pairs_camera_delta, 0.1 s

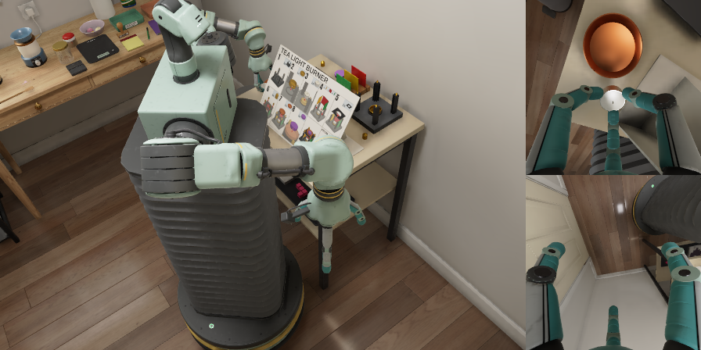R 141 128 995, 10 65 75, 13 -76 64, 142, tips 0 -82 147, 71 41 147, -71 41 147. L 8 -368 1874, 18 67 72, 98 -17 -10, 33, tips 0 23 146, 22 -13 146, -22 -13 146. Base. Camera 1235, -10 -65 -75

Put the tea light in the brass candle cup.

R: position x=+1 y=+0 z=+0 | L: position x=+29 y=-67 z=-4 rotation rx=-0.1 ry=-4.7 rz=-2.2 grip=-15 thumb thumb_x=+0 thumb_y=-7 thumb_z=-3 index index_x=-10 index_y=+5 index_z=-3 middle middle_x=+11 middle_y=+6 middle_z=-5 | base forward=+0 left=+0 turn_left=+0.0
